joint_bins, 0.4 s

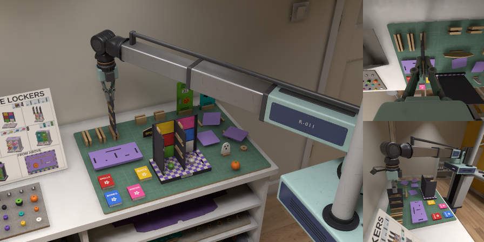R joints -34 92 239 250 -1 -92 34, 841 520 190, 0 -2 -100, 0 -100 2, 4. Torso joints 699. Base. Camera -615 860 1095, 75 -33 -57, -39 -92 1

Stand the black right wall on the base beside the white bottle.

127 133 128 127 128 123 129 0 128 128 128 128
